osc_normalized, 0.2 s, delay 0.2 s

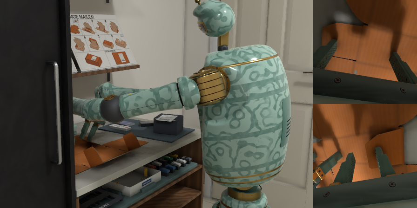R 672 46 47, 26 36 -89, -13 -90 -41, 40. L 694 202 18, 18 0 -98, -20 -98 -4, 102. Base. Camera -241 1448 544, 38 -90 -21, -92 -39 1

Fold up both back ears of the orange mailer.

[-0.003, 0.004, -0.043, -0.001, -0.010, 0.001, 0.27, 0.001, 0.002, 0.054, -0.011, 0.009, 0.003, -0.88, 0.000, -0.001, -0.001]
